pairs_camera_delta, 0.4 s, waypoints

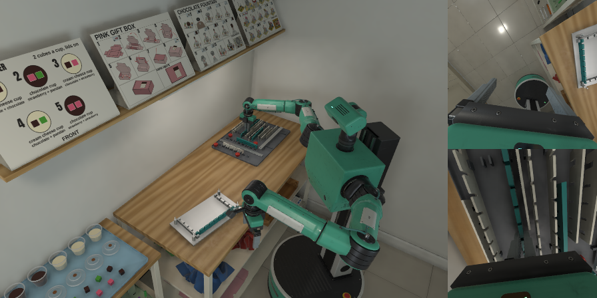R 167 -142 2403, -1 81 59, 83 34 -45, 8. L 102 320 1279, -2 81 59, -25 -57 78, 110. Base. Camera 1329, 2 -81 -59

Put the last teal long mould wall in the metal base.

R: position x=+1 y=-11 z=-7 grip=-7 | L: position x=+0 y=+0 z=+0 rotation rx=+0.0 ry=+0.0 rz=+0.1 | base forward=+0 left=+0 turn_left=+0.0
